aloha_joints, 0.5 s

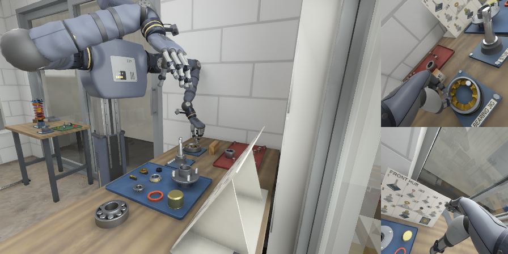R joints 82 31 -63 106 -126 99 -118, 568 -101 419, 0 0 -100, 100 0 0, 96, tips 15 -12 123, 21 106 124, 4 106 125, -13 107 122, -28 104 102. L joints -2 94 -70 128 -34 -37 117, 259 380 74, 0 0 -100, -100 6 0, 3, tips 15 -34 124, 15 -61 126, 7 -44 67, -10 -41 60, -22 -41 55. Torso joints 820. Base. Camera 965 -471 426, -65 72 -24, 74 67 2
[-0.031, 1.648, -1.230, 2.227, -0.594, -0.640, 2.037, 0.04, 0.015, -0.034, 0.124, 0.015, -0.061, 0.126, 0.007, -0.044, 0.067, -0.010, -0.041, 0.060, -0.022, -0.041, 0.055, 1.434, 0.547, -1.102, 1.846, -2.200, 1.729, -2.053, 1.00, 0.015, -0.012, 0.123, 0.021, 0.106, 0.124, 0.004, 0.106, 0.125, -0.013, 0.107, 0.122, -0.028, 0.104, 0.102, 0.820, 0.000, 0.000, 0.000]

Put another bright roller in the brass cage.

[-0.036, 1.588, -1.232, 2.173, -0.605, -0.639, 2.026, 0.00, 0.015, -0.039, 0.123, 0.016, -0.056, 0.124, 0.007, -0.044, 0.067, -0.010, -0.041, 0.060, -0.021, -0.040, 0.055, 1.434, 0.548, -1.102, 1.847, -2.200, 1.729, -2.053, 1.00, 0.015, -0.012, 0.123, 0.021, 0.106, 0.124, 0.004, 0.106, 0.125, -0.013, 0.107, 0.122, -0.028, 0.104, 0.102, 0.820, 0.000, 0.000, 0.000]
